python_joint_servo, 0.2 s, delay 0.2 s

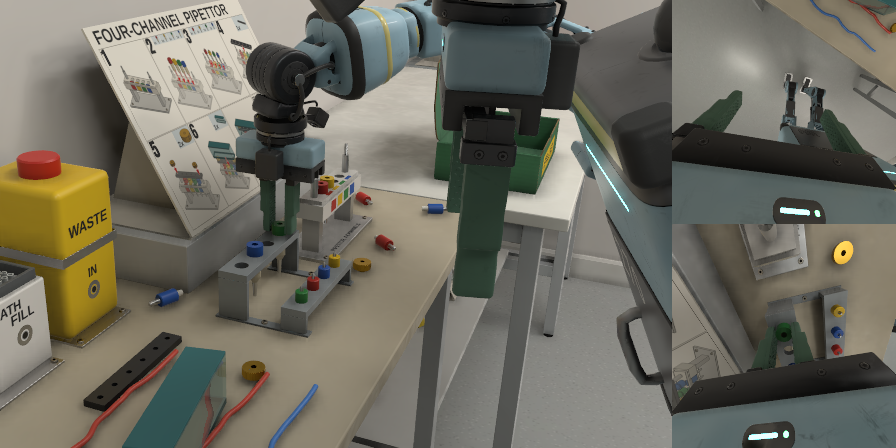R joints 134 59 -115 102 -83 79 -35, 498 -351 82, 0 -1 -100, -97 25 0, 21. L joints 7 129 60 129 -40 90 -114, 291 222 325, 0 0 -100, 0 -100 0, 110. Torso joints 415. Base. Camera 330 660 502, 8 -92 -38, -99 -10 4
right.servo_j([2.340, 1.029, -2.014, 1.787, -1.450, 1.385, -0.603])
right.gripper.move(0.021)
left.servo_j([0.126, 2.249, 1.051, 2.252, -0.698, 1.571, -1.988])
left.gripper.move(0.110)
torso.move(0.415)
base.move(0.000, 0.000, 0.000)

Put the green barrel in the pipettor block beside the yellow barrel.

right.servo_j([2.478, 1.022, -1.963, 1.761, -1.349, 1.540, -0.625])
right.gripper.move(0.000)
left.servo_j([0.128, 2.249, 1.053, 2.250, -0.697, 1.573, -1.989])
torso.move(0.414)
